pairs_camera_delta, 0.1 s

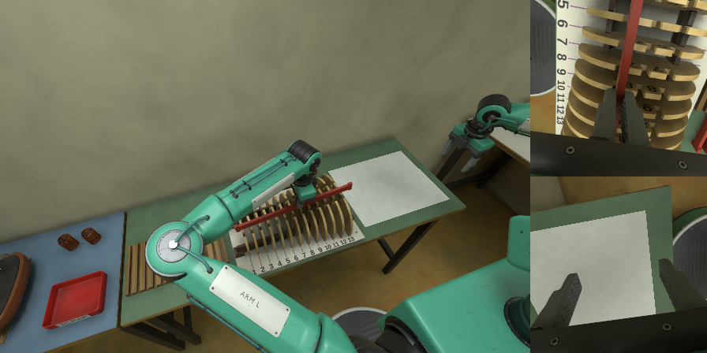R 677 -59 882, 5 65 75, 30 71 -64, 82. L 108 85 799, 5 65 76, -30 -71 63, 7. Base. Camera 1646, -5 -65 -76

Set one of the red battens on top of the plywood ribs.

R: position x=+0 y=+0 z=+0 | L: position x=+1 y=+12 z=+12 rotation rx=-0.1 ry=+0.0 rz=+0.0 grip=-3 | base forward=+0 left=+0 turn_left=+0.0
